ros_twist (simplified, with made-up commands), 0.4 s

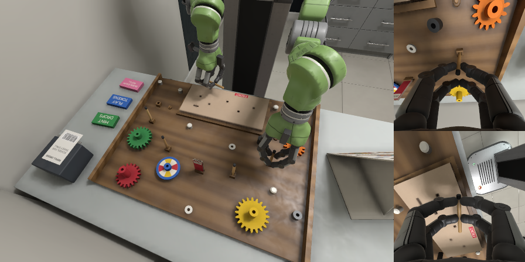R 316 -72 69, 0 0 -100, -95 31 0, 2, tips 18 -10 130, 18 9 130, -18 9 130, -18 -9 130. L 566 192 88, 26 -3 -97, 13 99 0, 4, tips 18 8 147, 18 -12 147, -18 -7 146, -18 7 146. Base. Camera 838 122 596, -48 -26 -84, -35 93 -9

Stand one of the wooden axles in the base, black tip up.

right_twist: {linear: {x: -0.010, y: -0.008, z: 0.017}, angular: {x: -0.25, y: -0.03, z: 1.53}}
right_gripper: {position: 0.000}
right_thumb: {thumb_x: 0.000, thumb_y: 0.000, thumb_z: 0.000}
right_index: {index_x: 0.000, index_y: 0.000, index_z: 0.000}
right_middle: {middle_x: 0.000, middle_y: 0.000, middle_z: 0.000}
right_ring: {ring_x: 0.000, ring_y: 0.000, ring_z: 0.000}
left_twist: {linear: {x: 0.000, y: 0.000, z: 0.000}, angular: {x: 0.00, y: 0.00, z: 0.00}}
left_gripper: {position: 0.000}
left_thumb: {thumb_x: 0.000, thumb_y: 0.000, thumb_z: 0.000}
left_index: {index_x: 0.000, index_y: 0.000, index_z: 0.000}
left_middle: {middle_x: 0.000, middle_y: 0.000, middle_z: 0.000}
left_ring: {ring_x: 0.000, ring_y: 0.000, ring_z: 0.000}
cmd_vel: {linear: {x: 0.000, y: 0.000}, angular: {z: 0.000}}
